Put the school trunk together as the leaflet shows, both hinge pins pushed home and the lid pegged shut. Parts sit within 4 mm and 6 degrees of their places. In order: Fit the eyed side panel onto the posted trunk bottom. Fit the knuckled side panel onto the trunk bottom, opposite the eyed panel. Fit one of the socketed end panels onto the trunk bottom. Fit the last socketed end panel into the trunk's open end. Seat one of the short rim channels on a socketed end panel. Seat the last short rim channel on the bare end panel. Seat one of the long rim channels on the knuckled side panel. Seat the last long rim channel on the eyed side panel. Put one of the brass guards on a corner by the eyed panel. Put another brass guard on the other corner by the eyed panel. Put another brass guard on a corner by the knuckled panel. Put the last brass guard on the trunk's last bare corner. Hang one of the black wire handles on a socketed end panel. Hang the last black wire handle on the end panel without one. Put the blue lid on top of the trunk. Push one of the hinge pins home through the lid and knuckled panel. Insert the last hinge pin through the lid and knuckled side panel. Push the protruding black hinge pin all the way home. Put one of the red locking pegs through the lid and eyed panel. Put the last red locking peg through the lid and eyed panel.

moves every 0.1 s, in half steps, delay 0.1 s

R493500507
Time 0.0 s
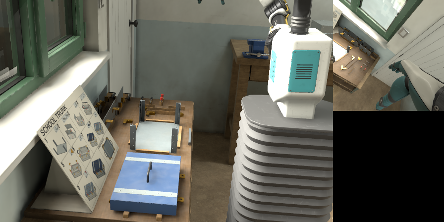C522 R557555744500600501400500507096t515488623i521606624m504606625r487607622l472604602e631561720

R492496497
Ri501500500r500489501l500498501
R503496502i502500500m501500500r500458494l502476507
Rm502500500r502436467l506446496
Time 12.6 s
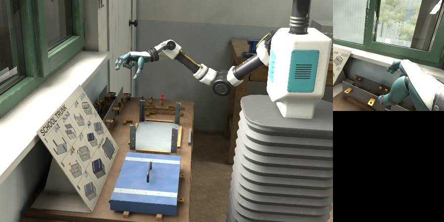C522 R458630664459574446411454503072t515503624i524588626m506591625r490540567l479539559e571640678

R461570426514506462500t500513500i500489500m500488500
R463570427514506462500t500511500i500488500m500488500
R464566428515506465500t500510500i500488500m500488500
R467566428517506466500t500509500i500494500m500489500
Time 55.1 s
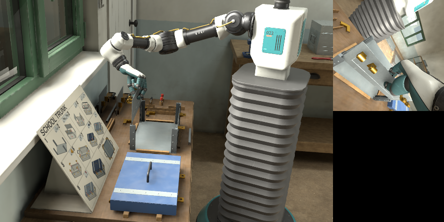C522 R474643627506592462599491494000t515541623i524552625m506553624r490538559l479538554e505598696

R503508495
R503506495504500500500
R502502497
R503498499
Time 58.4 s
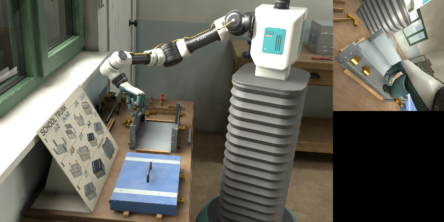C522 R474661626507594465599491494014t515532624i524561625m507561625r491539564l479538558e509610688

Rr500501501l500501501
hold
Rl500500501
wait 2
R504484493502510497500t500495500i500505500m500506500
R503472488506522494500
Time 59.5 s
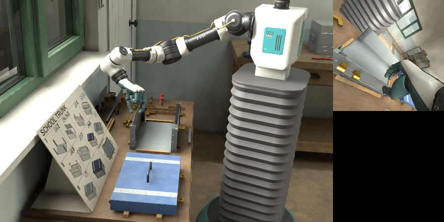C522 R474656623506595469596487476024t515528624i524566625m507567625r491540566l479539560e508608690

R496480481509540489500
R496484481509540489500
R493488481508540491500
R492490479508540491500
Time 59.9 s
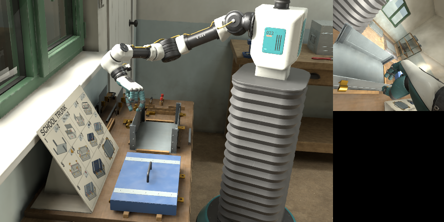C522 R472653619505596474586482451024t515527624i524566625m507567625r491540566l479539560e507606692

R492492479508540491500
R491494480508538491500
R491494480508538491500
R490496482508540491500
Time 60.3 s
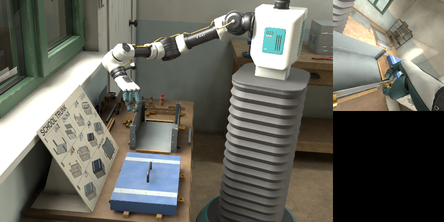C522 R470652615505598478569481430024t515527624i524566625m507567625r491540566l479539560e507605694

R490496482508540491500
R490498482506540490500
R488496481505540492500
R490498482505538492500
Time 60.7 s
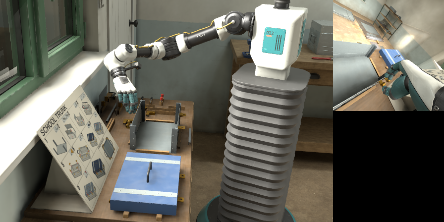C522 R468652612507598482546481414024t515527624i524566625m507567625r491540566l479539560e508605695

R491498485505536492500
R494498487504532493500
R494498491503526495500
R496498495502518497500
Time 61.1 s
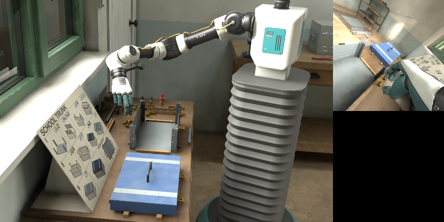C522 R466652609509598484523482404024t515527624i524566625m507567625r491540566l479539560e508606697

R499496497501510498500
hold
R503496499
hold
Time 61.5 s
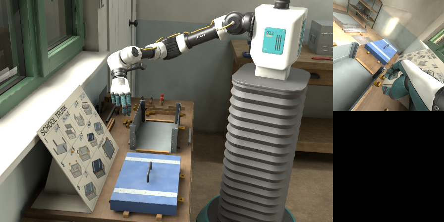C522 R465652608509598484515483403024t515527624i524566625m507567625r491540566l479539560e508605698

hold
B500500497
B500500487
B500501472
B500501458
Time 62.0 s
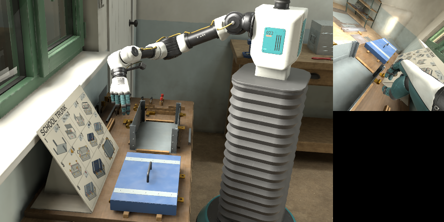C522 R463652612509598484512483402024t515527624i524566625m507567625r491540566l479539560e509606699

B499501445
B499502436
B499502428
B500502424
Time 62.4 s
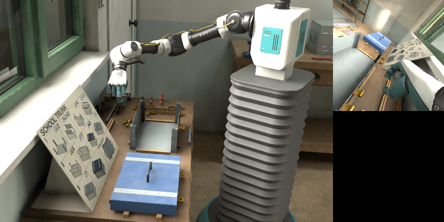C522 R457652639506598483496483402024t515527624i524566625m507567625r491540566l479539560e516606716

B500502424
B499502426
B499502432
B500502441
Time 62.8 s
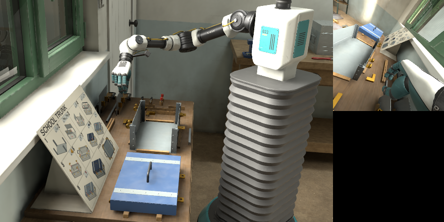C522 R457652676502598482475483405024t515527624i524566625m507567625r491540566l479539560e530606738

B500501452
B500501465
B500501480
hold
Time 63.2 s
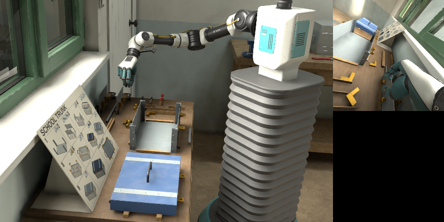C522 R460652697500598482463483409024t515527624i524566625m507567625r491540566l479539560e542606751

hold
hold
hold
hold
R498496496499510497500
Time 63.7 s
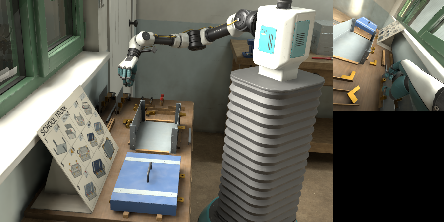C522 R460652698500598482462483409024t515527624i524566625m507567625r491540566l479539560e544606752

R493498496499520494500
R488500493498530492500
R485500493498534492500
R485500493498536492500
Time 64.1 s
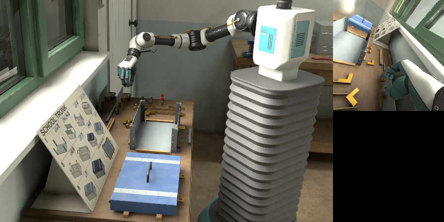C522 R459653697501598481452484414024t515527624i524566625m507567625r491540566l479539560e544606752

R485500493498538492500
R487500494496540491500
R487500494496540491500
R489500495496538491500
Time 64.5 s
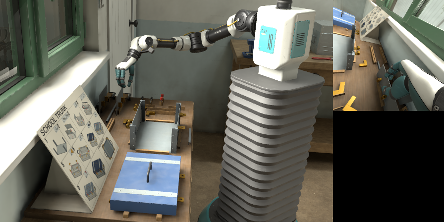C522 R455653696502598479432486428024t515527624i524566625m507567625r491540566l479539560e545609751

R489500495496538491500
R490500496496538491500
R490500496495538492500
R489500498495538492500
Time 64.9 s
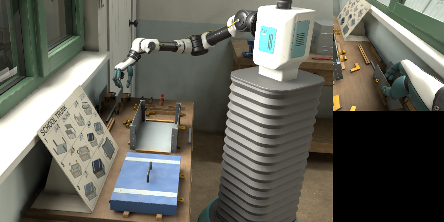C522 R452654695503597475413490451024t515527624i524566625m507567625r491540566l479539560e547613749

R492500497495538492500
R492500497495538492500
R493500496495538492500
R494500499494538491500
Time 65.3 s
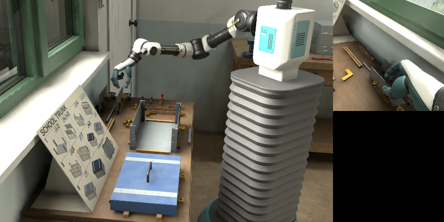C522 R451654695502596472404493472024t515527624i524566625m507567625r491540566l479539560e548617747

R497500498494538491500
R496500500494534494500
R497500498496528495500
R498498499498520496500
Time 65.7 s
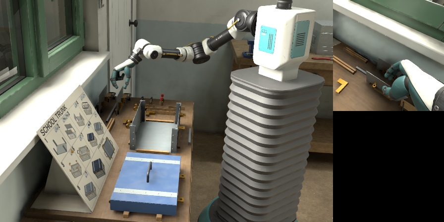C522 R449655695499594467400498499024t515527624i524566625m507567625r491540566l479539560e548622742

R501498498497514498500
R501496498498508499500
hold
hold
